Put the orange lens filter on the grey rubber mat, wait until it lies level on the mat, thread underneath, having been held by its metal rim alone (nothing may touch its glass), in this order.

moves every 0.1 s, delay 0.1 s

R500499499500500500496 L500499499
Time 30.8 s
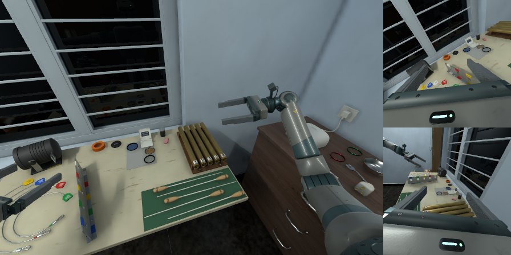C537 R531590397402522502502501600128e609618323 L378603329501537593597521491128e339564192

R496501499500501499500
R489504499499504498500
R474510499497508495500
R459516499495513492494
R446521499493516489500
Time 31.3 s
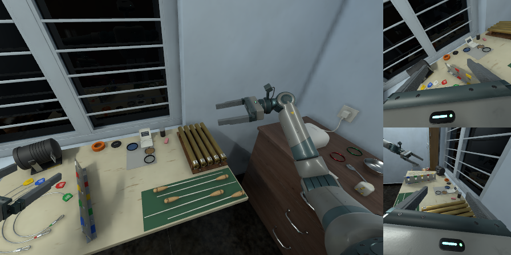C537 R527592397403525506507503600118e609619322 L378603329501537593597521491128e339564192

R440524499493519488500e485510501
R438525499492520487500e479509506
R437525499493520487493e471508511
R437525498492520487500e463507517
R437525498493520487500e454506520
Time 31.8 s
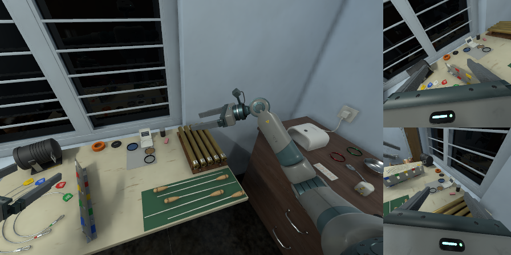C537 R503602397414543526533510594111e603622323 L378603329501537593597521491128e339564192

R438525498492521487500e445506522
R438524498493521487494e436504522
R439524498493521487500e429503522
R439524497493521487500e423500520
R439524497492521487500e418497518
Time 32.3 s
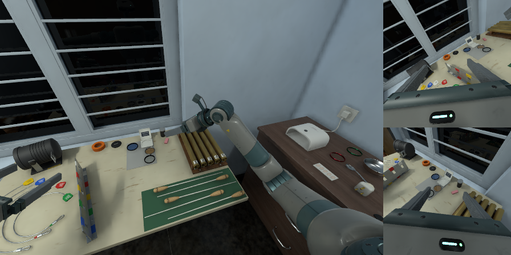C537 R478613396433561542559510580105e582625331 L378603329501537593597521491128e339564192

R440524496492520487495e415493514
R441523495492520487500e422483516
R443523495493519487500e433469520
R449520496494517488500e445461522
R458517497495515490500e452462519
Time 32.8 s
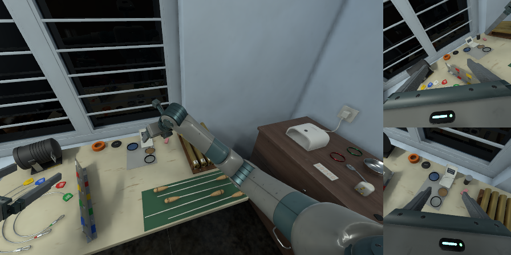C537 R453624393458576549580506560100e551621337 L379604327501537593597521491128e340565190

R470512497496511492500e464469514
R481508497497507495500e477477510
R489504498498504497500e488482508
R494502498499502499500e494486507
R497500499e497490505
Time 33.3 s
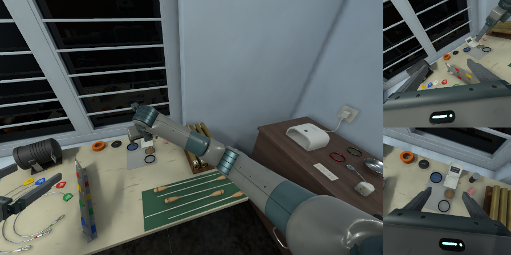C537 R443628393472582550587500549100e538610342 L379604327501537593597521491128e340565190

R499500499500501500500
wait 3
L502499499
hold
hold
R503498499
hold
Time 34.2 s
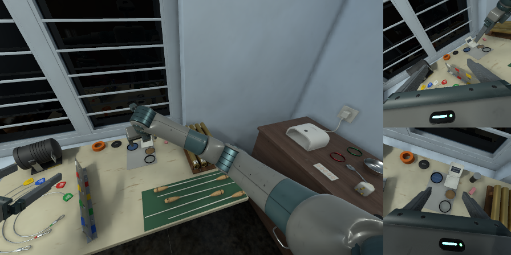C537 R442629392473582550588500548100e537607343 L379604327501537593597521491128e340565190

hold
R502498499
hold
hold
R503505502500500500489e505496503
R505514505500500500471e511494505
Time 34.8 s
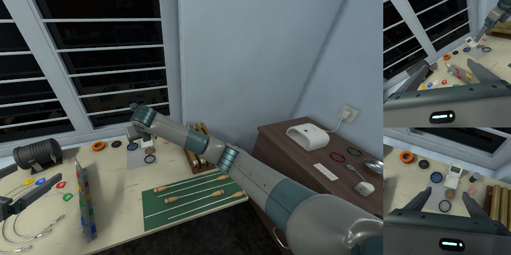C537 R442628392472582550588500548100e538607344 L379604327501537593597521491128e340565190

R508528511
R509538515500500500468
R506541517
R502537515
R500526511
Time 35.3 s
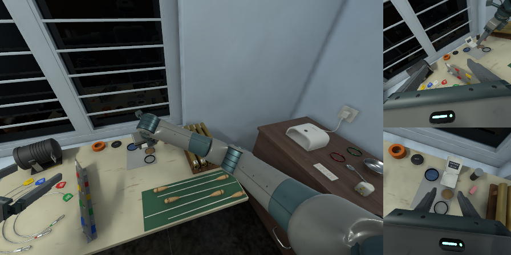C537 R444641397473582550588500548068e542608344 L379604327501537593597521491128e340565190

R499516506
R500509503
R500505502
hold
hold
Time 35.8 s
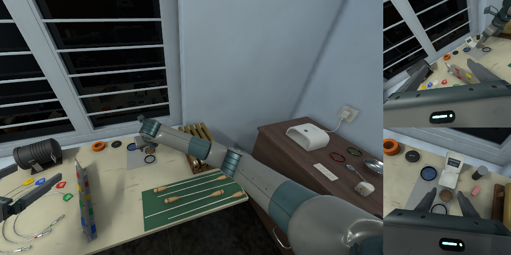C537 R444647400473582550588500548068e542611342 L379604327501537593597521491128e340565190

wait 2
R501501499
R501504499
R501507500
R501508500
R501507500
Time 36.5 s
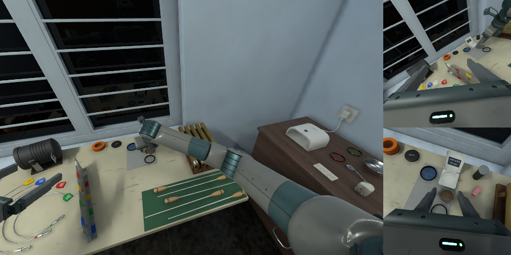C537 R444649400473582550588500548068e542611342 L379604327501537593597521491128e340565190

R501505499
hold
hold
hold
R501499500500500501481
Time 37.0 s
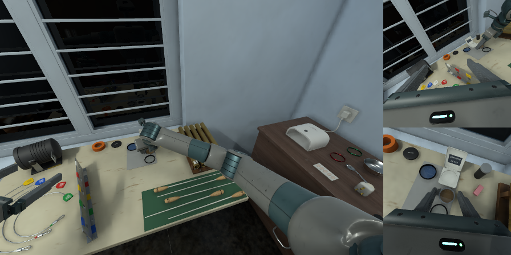C537 R444651400473582550588500548068e542612341 L379604327501537593597521491128e340565190

hold
hold
hold
R501497498500500500494
R500493496
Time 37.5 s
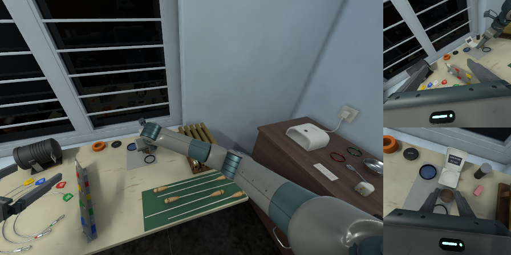C537 R443651400472582550588500548053e542613341 L379604327501537593597521491128e340565190

R497486492
R492477487
R481475482e482486505
R467480479e471480506
R462492480e466483502
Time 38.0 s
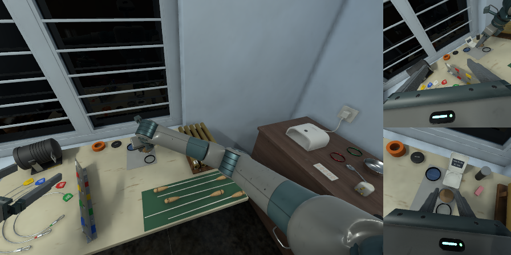C537 R440645396472582550588500548053e540611342 L379604327501537593597521491128e340565189

R465505485e469488499
R476513490e480493498
R488515494e491495500
R497512497e498496501
hold
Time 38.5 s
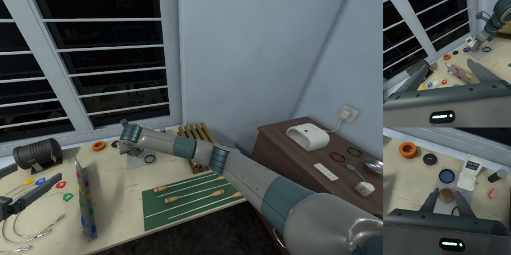C537 R429647391473582550588500548053e531605343 L379604327501537593597521491128e340565190

hold
hold
hold
hold
R501501500
R501503500
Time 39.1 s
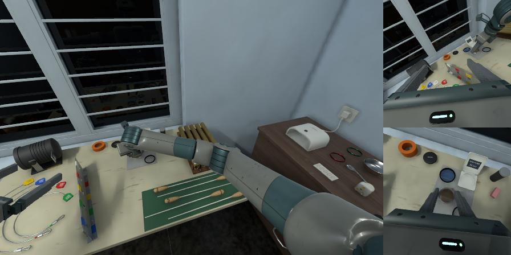C537 R429649391472582550588500548053e531605343 L379604327501537593597521491128e340565190

R501504499
R501504499
R501503499
R501503499
R501503499
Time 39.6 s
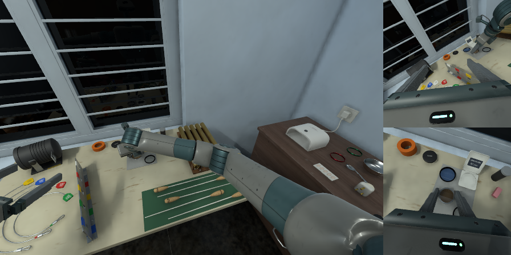C537 R429651391472582550588500548053e531606343 L379604327501537593597521491128e340565190

R501503499
R501503499
R501499499
hold
hold
hold
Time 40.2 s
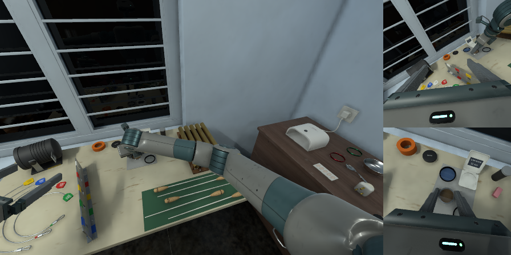C537 R428651391472582551588500548053e530606343 L379604327501537593597521491128e340565190

hold
hold
R501499500500500500516
hold
hold
hold
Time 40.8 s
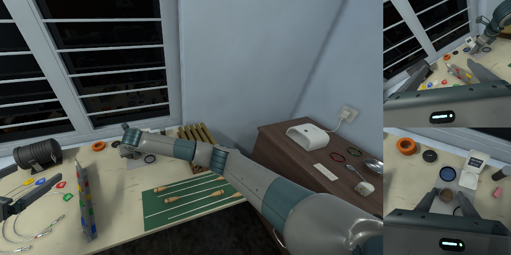C537 R428651391472582550588500548069e531606342 L379604327501537593597521491128e340565190

hold
R502496498
R503492497
R504483495
R505473492500500500506
R506461490
R508452488500500500507
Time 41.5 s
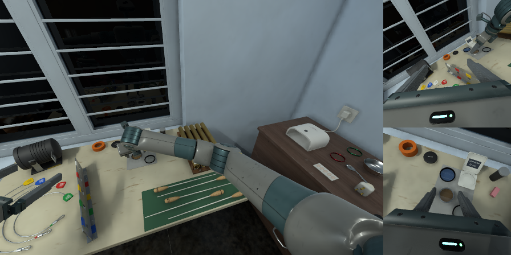C537 R429647390472582550588500548075e531605343 L379604327501537593597521491128e340565190

R508449487
R507451487
R506460490
R505471492
R503482495
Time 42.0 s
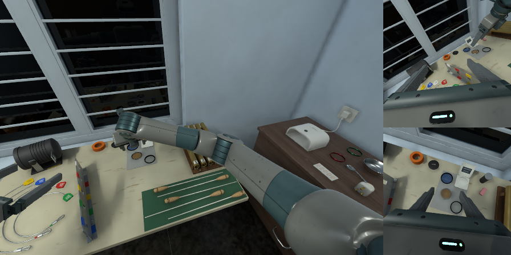C537 R432629386472582550588500548082e532597347 L379604327501537593597521491128e340565190

R502490497
hold
hold
hold
hold
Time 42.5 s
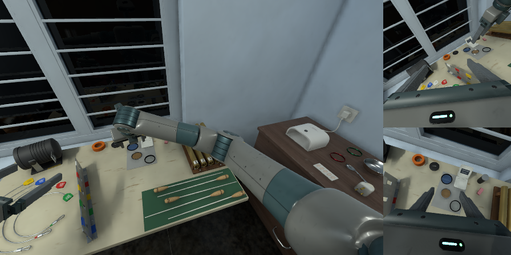C537 R432625384472582550588500548082e532595348 L379604327501537593597521491128e340565190

hold
hold
hold
hold
hold
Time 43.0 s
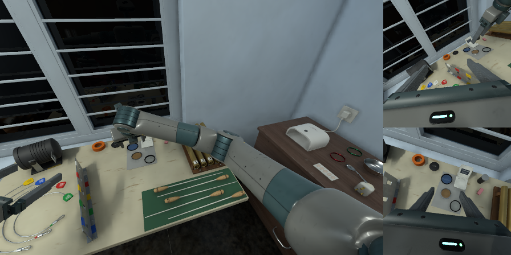C537 R432625384472582550588500548082e532595348 L379604327501537593597521491128e340565190

hold
hold
hold
hold
hold
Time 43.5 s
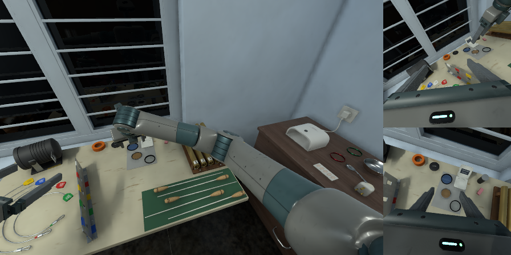C537 R432625384472582550588500548082e532595348 L379604327501537593597521491128e340565190

hold
hold
hold
hold
hold
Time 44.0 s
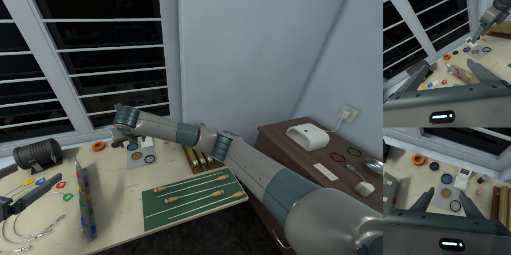C537 R432625384472582550588500548082e532595348 L379604327501537593597521491128e340565190

hold
hold
hold
hold
hold
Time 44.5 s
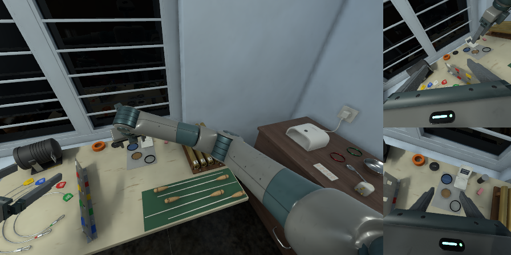C537 R432625384472582550588500548082e532595348 L379604327501537593597521491128e340565190

done
